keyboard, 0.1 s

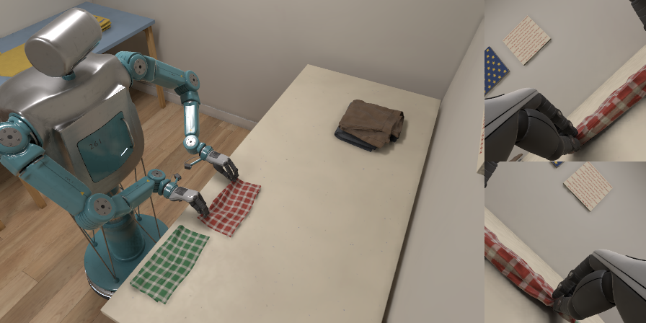R -133 1043 776, 59 73 -35, 63 -68 -37, 0, tips 12 39 125, 22 49 125, 5 51 125. L -30 1044 950, 58 73 -35, -63 68 37, 0, tips 16 -36 125, 22 -50 126, 7 -49 125. Base. Camera 1852, 0 71 71, 100 0 0

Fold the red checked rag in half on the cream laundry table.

B -15 0 0.0
